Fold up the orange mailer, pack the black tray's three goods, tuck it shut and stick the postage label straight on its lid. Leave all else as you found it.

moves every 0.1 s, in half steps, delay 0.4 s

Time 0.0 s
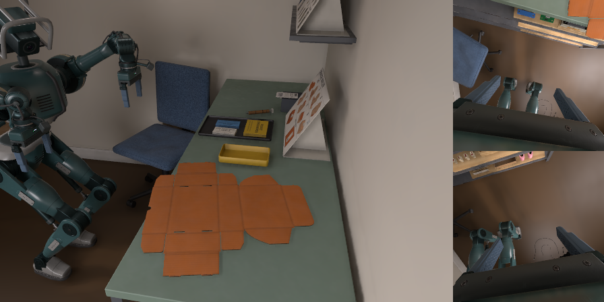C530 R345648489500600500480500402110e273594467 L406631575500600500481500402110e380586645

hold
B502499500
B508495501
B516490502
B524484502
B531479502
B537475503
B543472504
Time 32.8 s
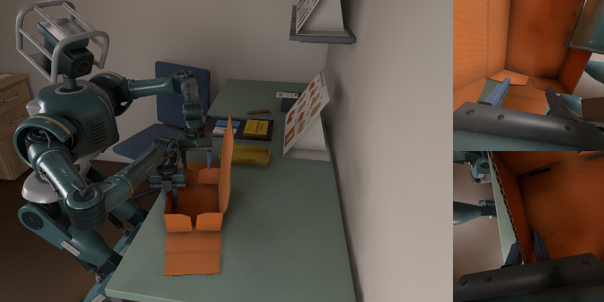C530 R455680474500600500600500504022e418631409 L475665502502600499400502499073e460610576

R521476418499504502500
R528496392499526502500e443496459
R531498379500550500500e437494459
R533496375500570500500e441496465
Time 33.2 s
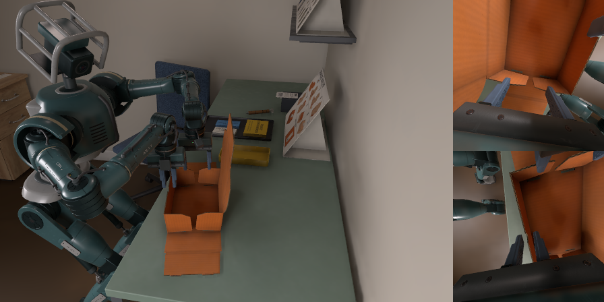C530 R455659471501600500600499505026e419623409 L475665502502600499400502499073e460610576

R533496375500580500500e451498473
R535500376499586502500e464496483
R535506374499588502500
R537516375500588500500
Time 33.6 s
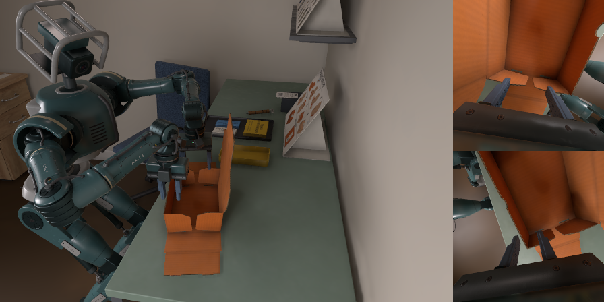C530 R460657448500600500598500480036e408621401 L475665502502600499400502499073e460610576

R538524377498586499500
R540532378497586501500
R539540386499584502500
R531562411500564500500
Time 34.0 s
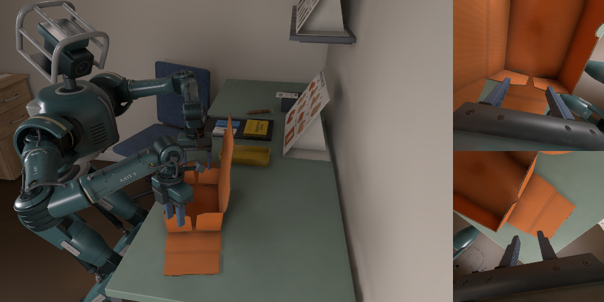C530 R467657421500600501567501426036e399621396 L475665502502600499400502499073e460611576

R523582440498538499500
R514586471498516499500e504518502
R508576490
R505558498
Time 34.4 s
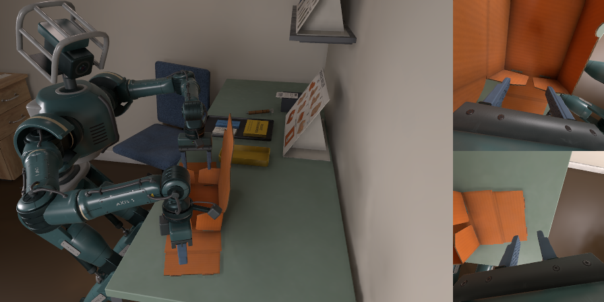C530 R473663397500600501512501401036e400622397 L475665502502600499400502499073e460611576

R504542500
R504524502
hold
hold
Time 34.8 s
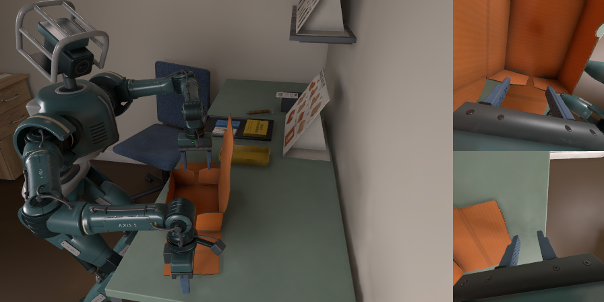C530 R475679391500600500501500400036e401626397 L475665502502600499400502499073e460610576

R509508519
R515504537502498501500
R516494535508496501500
R508482516517498501500
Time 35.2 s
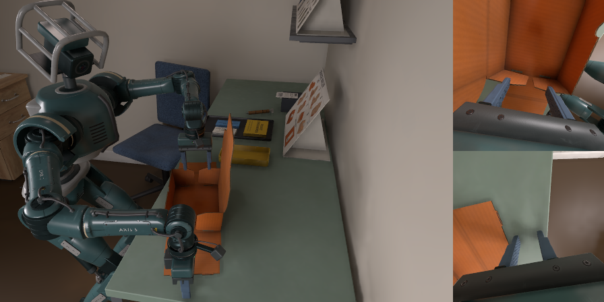C530 R475682391501600500501500400036e401628397 L475665502502600499400502499073e460610576

R507472514537498500500
R507470520553498503500
R505474530568500503500
R505476541575500503500
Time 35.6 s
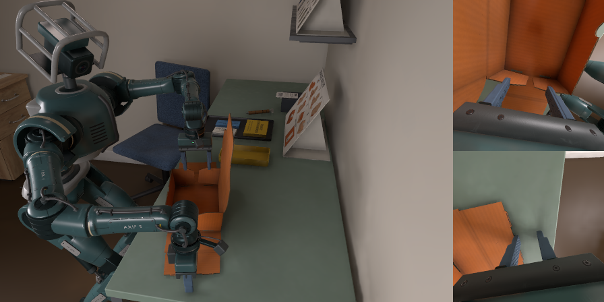C530 R477681395500600503502503400034e402628398 L475665502502600499400502499073e460610576

R506480548566500502500
R505486554549498501500
R505498556522498500500
R505516556496498500500
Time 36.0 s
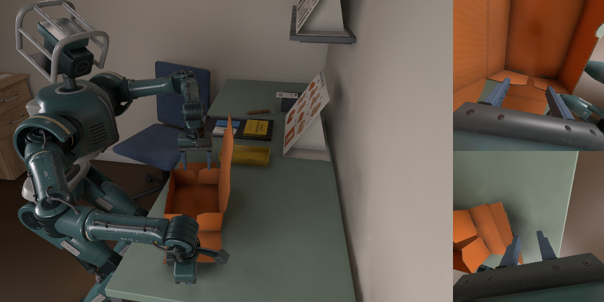C530 R476675398499591541501541409035e406629400 L475665502502600499400502499073e460610576

R503532545472500499500e458502476
R502534531466500499500e466496482
R501520524496500500500e490502494
R502502520532500502500
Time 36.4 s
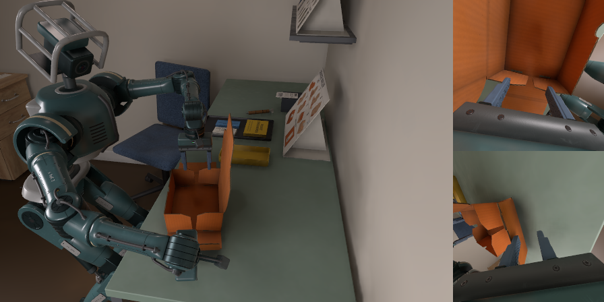C530 R477672408498577564502564423035e410632403 L475665502502600499400502499073e460610576

R502492522546500504500
R501490529542500503500
R501496539534500501500
R500496546528498501500
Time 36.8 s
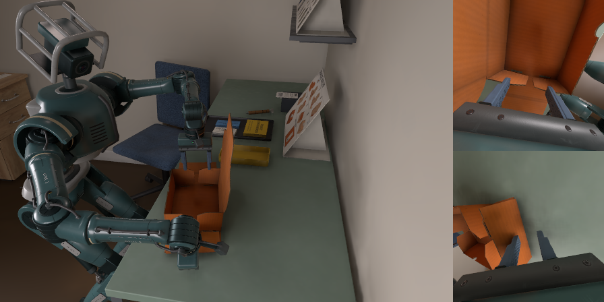C530 R477676415499583556502556417035e404632399 L475665502502600499400502499073e460611576

R502478546521498502500
R501460544
R501456544496500500500
R501464548479498498500
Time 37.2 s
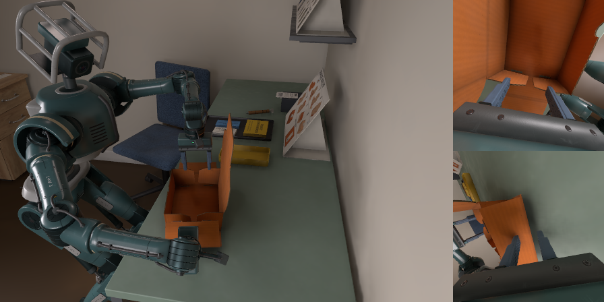C530 R476674421499564577501577436035e406637401 L475665502502600499400502499073e460610576

R502476553461500499500
R503488555450502496500e495464491
R507504555443508487500
R512518548442516473500
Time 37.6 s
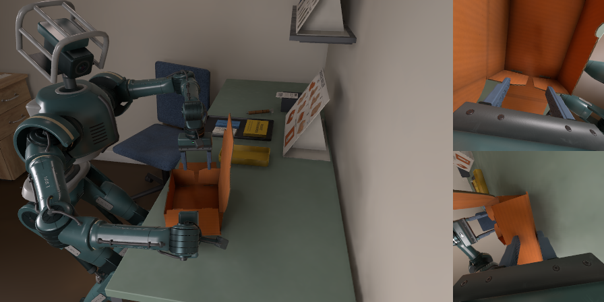C530 R476667430498562578501578438036e404637400 L475665502502600499400502499073e460610576

R515530530444516463500
R519542512446514458500
R519554497446510458500
R517560490449506461472
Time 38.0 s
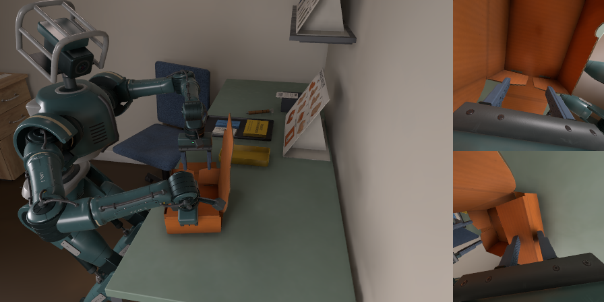C530 R477664441506587550502550413036e402630398 L475665502502600499400502499073e460610576

R512544486467502475500
R507524483
R505516487
R505512493
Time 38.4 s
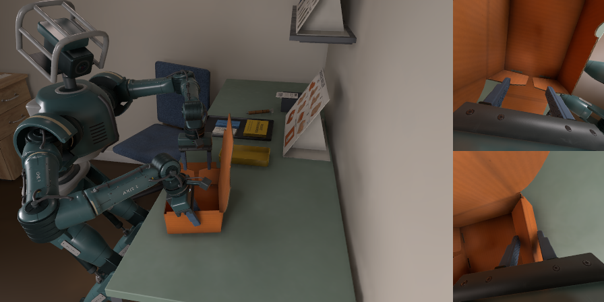C530 R480673444536593511503510401035e399629396 L475665502502600499400502499073e460610576

R503520497
R503532497
R504542500500500504497
R503552499
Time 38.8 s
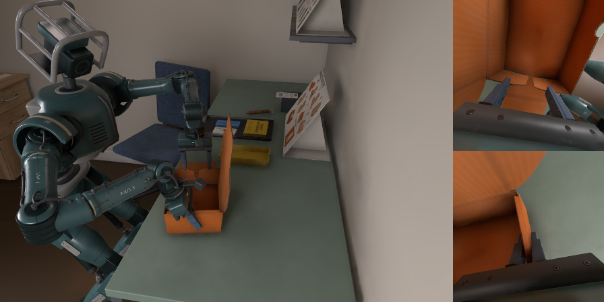C530 R480676442543590501503500400011e397631396 L475665502502600499400502499073e460610576

R502556501
R502554501
hold
hold
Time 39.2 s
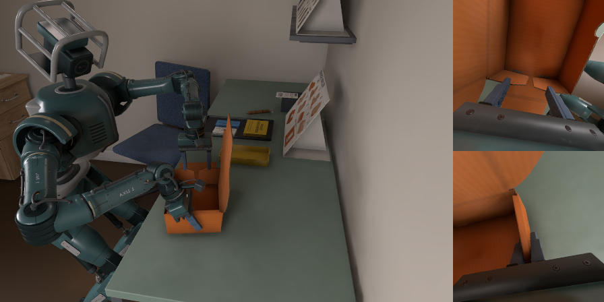C530 R481677441544590501503500400010e397631396 L475665502502600499400502499072e460611576

hold
R502548501502500505500
hold
hold
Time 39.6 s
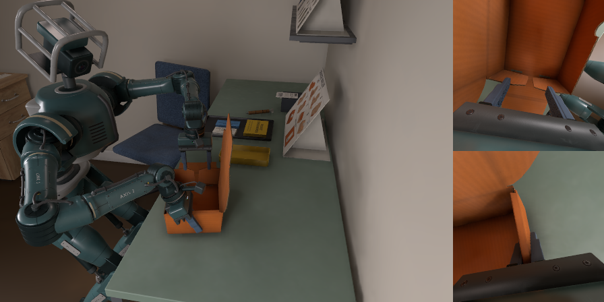C530 R481679441544590500503499400009e397632396 L475665502502600499400502499072e460611576

hold
hold
hold
hold
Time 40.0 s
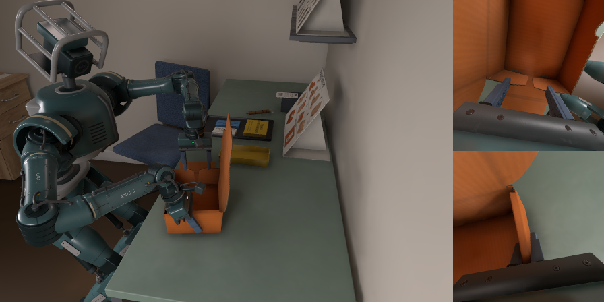C530 R481679441544590501502499400009e397632396 L475665502502600499400502499072e460611576

hold
R502546501
R502542501
R502536501 L504530502
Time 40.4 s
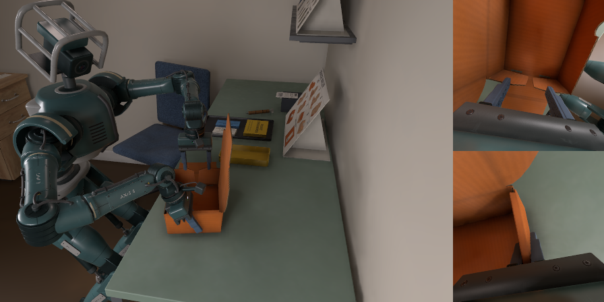C530 R481679441544590501502499400009e397632396 L475665502502600499400502499072e460611576

L504500506
L501470513502500501464
L490462539500500500500
L479474567500496500500e496480572
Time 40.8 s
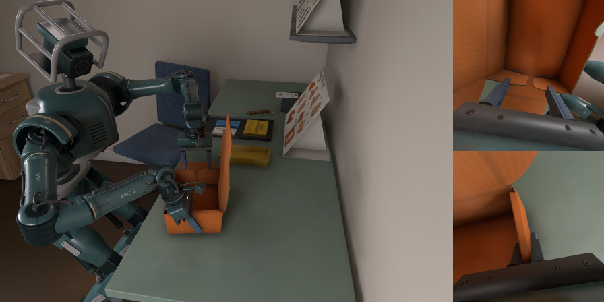C530 R481679441544590501502500400009e397632396 L475665502501600499400501499072e460611576

L479490587499472502500e491482589
L482498590499446502500e486488592
L493508590501426503500
L505514587502414501500
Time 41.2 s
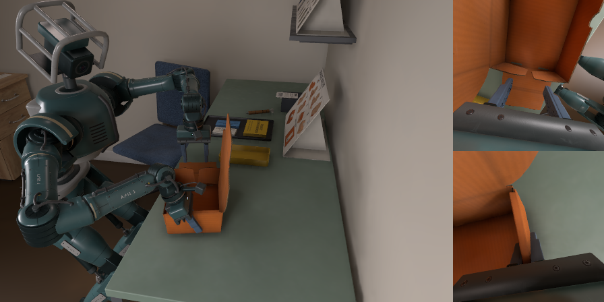C530 R481679441544590501502500400009e397632396 L473659508501600500400501499059e460608580

L512520585502410501500
L515524582499410502500
L516530580499410502500e470510572
L515538573499410502500e470508561
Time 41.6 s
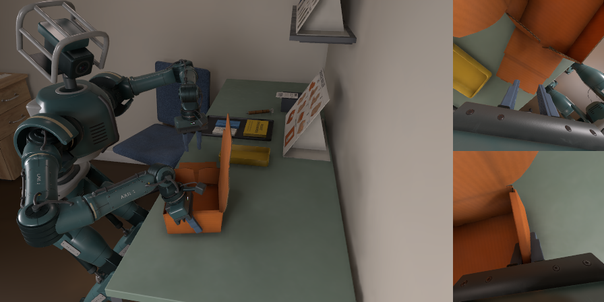C530 R481679441544590501502500400009e397632396 L469659527501600500409500458037e457606599

L514556556502410501500
L512574538502416501500
L508578518500444500500
L506570507500476500500
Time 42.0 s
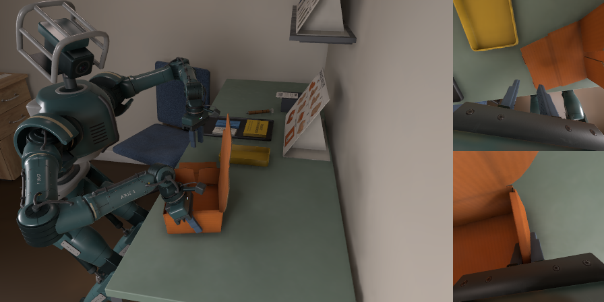C530 R481679441544590501502500400009e397632396 L472663545501600499454500411037e452608615

L504554500
L503538497
L503522497
hold
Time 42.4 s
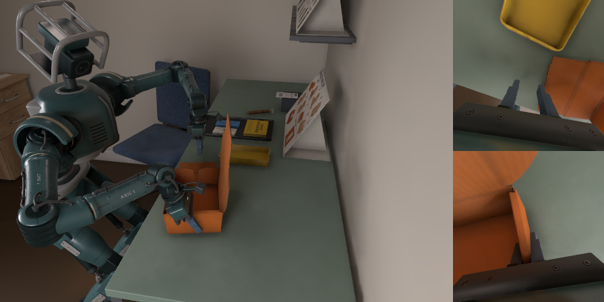C530 R481679441544590501502500400009e397632396 L473678552501600500502500400037e449613622

hold
L494508482500498500500
L485504468
L488494471493500501500
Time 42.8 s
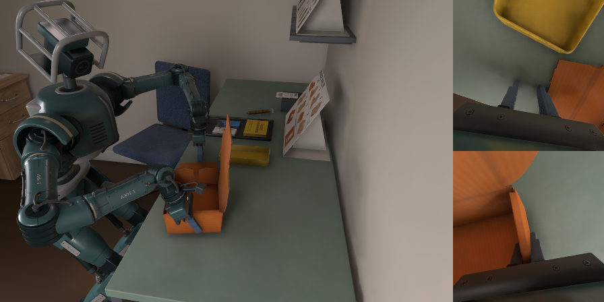C530 R481679441544590501502500400009e397632396 L474683552501600500502500400036e449617622

L497484486482500501500
L500474485463500500500e468506550
L500472478446502499500e450514568
Re504506502 L502472468432502497500
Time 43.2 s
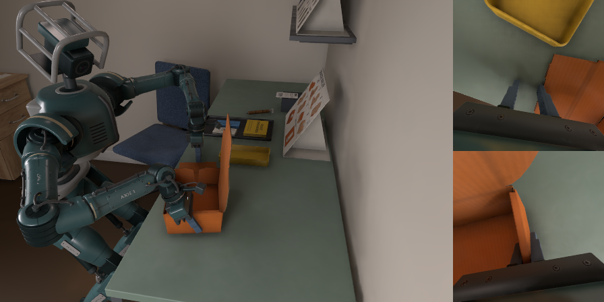C530 R481679441544590501502500400009e397632396 L472683548501600500504500400035e451617620

R501534503501500503495 L503476458425502497500
R501534503501500503495 L504474450432502497500
L503486445449502498500
L504498443478500500500
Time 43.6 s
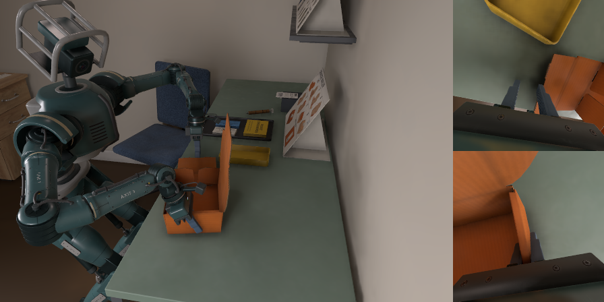C530 R481679441544590501503500400009e397632396 L471678547501596472504472404035e444618629

L503518445508500501500
L504530454530500502500
L505534467534500501500
L502520475504500502500
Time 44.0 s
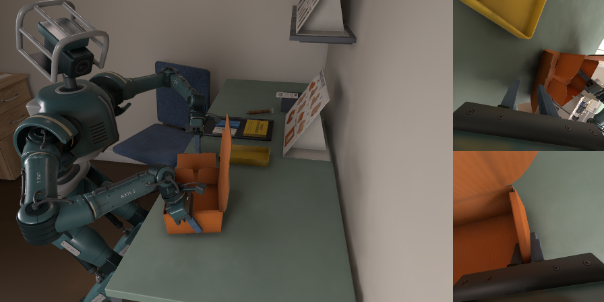C530 R481679441543590501503499400009e397631396 L472672538503576435502435424037e434625639

L503500477470502500500
L503490477455502499500
L503490471460500498500
L504496460466500499500
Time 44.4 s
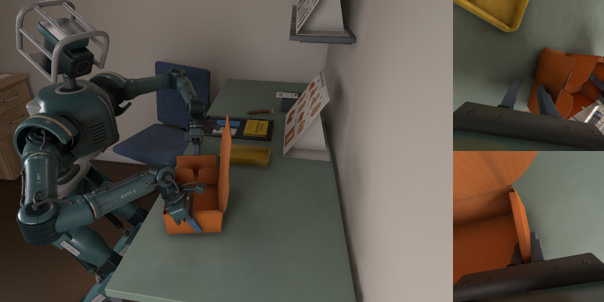C530 R481679441543590501503500400009e397631396 L472678529502586448503448414036e445624629

L503496451472500499500
L503478451481502499500e513508484
L503458456489502500500e518488482
L503456456506500500500
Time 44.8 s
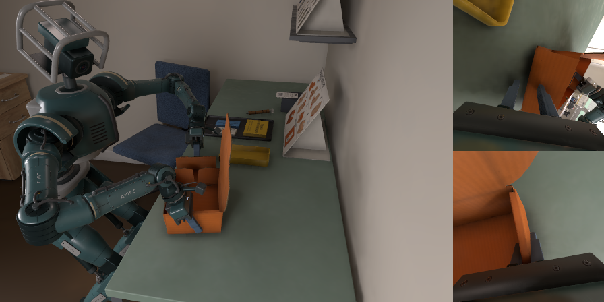C530 R481679441543590501503499400009e397631396 L472676525503568426503426432036e440630633

L503464451523500501500
L503476445539500501500
L505488441551500502500
L511502442560492491500
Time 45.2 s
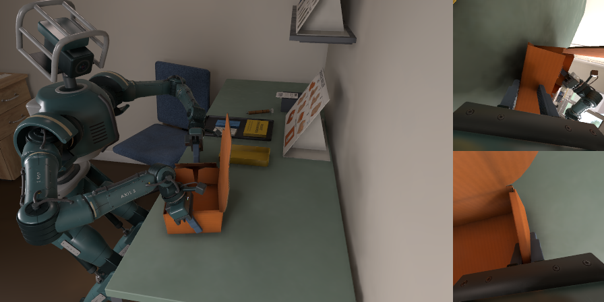C530 R481679441543590501503499400009e397631396 L472670516503559419502419441037e442633630

L515516448564484477500e541408357
L520528467562482465500
L522540490559484462500
L522554505559488462497
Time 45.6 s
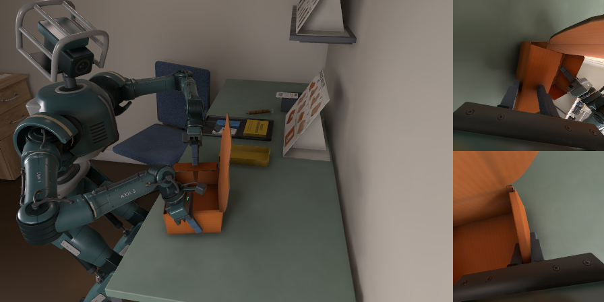C530 R481679441543590501503499400009e397631396 L473665505503580440502440420037e454621615

L520558510556492465471
L514540514535496478500
L508526516
L507518509504500500500
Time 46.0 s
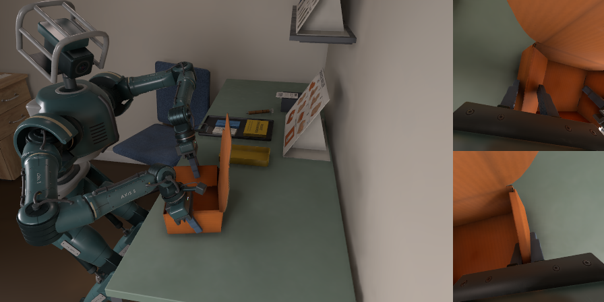C530 R481679441543590501503499400009e397631396 L476671499530594481503479402037e459605586

L507516503e500500500
L508524501e501504498
L508536501
L506546500
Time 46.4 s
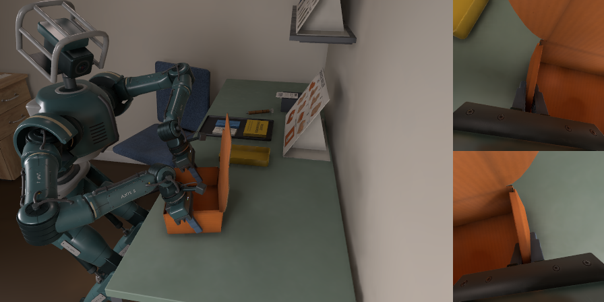C530 R481679441543590501503499400009e397631396 L477677502543590501504499400010e458603572

L504550500
L504548500
R502534501 L504550500
L504548500
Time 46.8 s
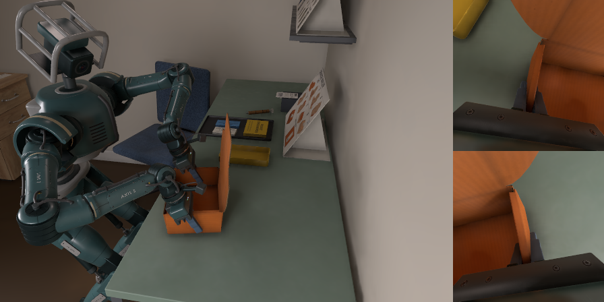C530 R481679441543590501503499400009e397631396 L477679502544590502504500400009e458602571

L504546500499502502500
hold
hold
R500516500501502503517 L504520500500502500517
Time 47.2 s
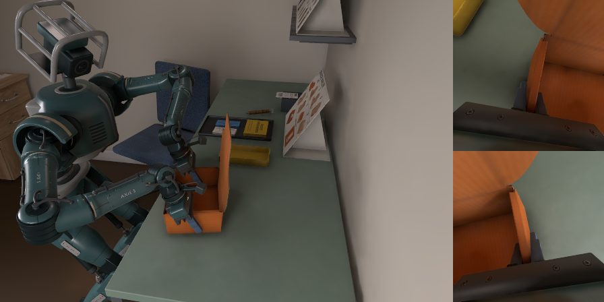C530 R481679441543590501503499400009e397631396 L477681502543590502504500400010e458604571

R496492500 L498492499
R478454500 L483452499e491462507
R465416496499500502500 L466416499498502499500
R459402494498500514500 L459400500499500513500
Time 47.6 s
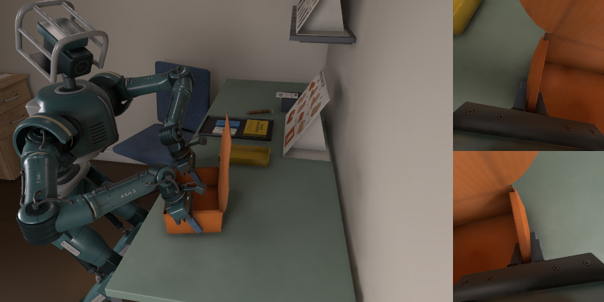C530 R481679441543590501503499400009e397631396 L477681502542591502504500400010e459605571

R467410491497500527534 L463410506500500526540
R480436470497492523500 L477440538500502522540
R487466447495480511500 L488470575501506509540e494484582
R493484439491462507500 L493488605502518505540e489492610
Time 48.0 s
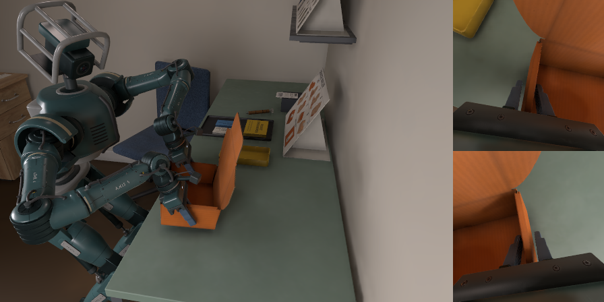C530 R475668441541591501503500400026e395628395 L472669502540591501503500400027e457599573

R497486440484446506500 L494494623507528505540e481502629
R499488424482440508500 L496500644510534506518e472516644
R501502498502498501500 L499502497498502499500
R499500502
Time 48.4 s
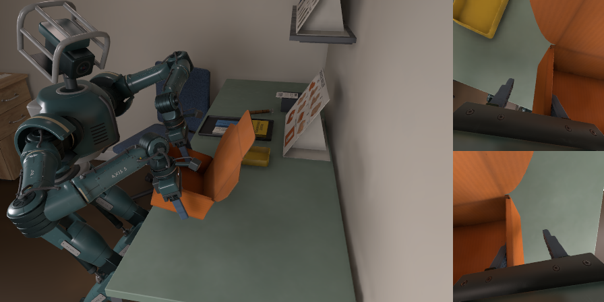C530 R471656436529596503513499401064e395623395 L468657511529596499500499400074e456593583

hold
hold
hold
hold
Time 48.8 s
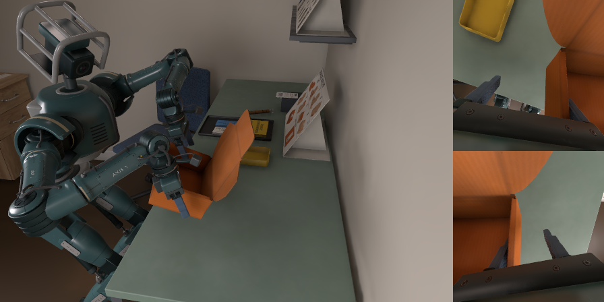C530 R471655437528596502524495403060e396623395 L467656515528596499495501400110e455593590

R508510492500500494500 L507512505500500494500
R513522490501500487500 L513524505501500487500
R517530490501500481500 L517532505501502481500
R521532491502500475500 L522534505500502474500
